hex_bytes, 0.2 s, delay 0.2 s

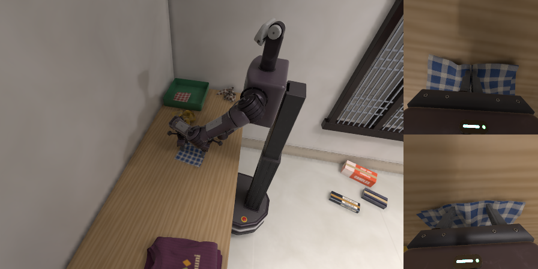R 36 1128 963, -21 98 4, -21 0 -98, 72. L -111 1131 991, 0 100 0, 21 0 98, 3. Base. Camera 1145, 2 70 71, 100 -2 0

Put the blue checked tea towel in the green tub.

7F88038048008008007C1800800800800800800FFF800800800
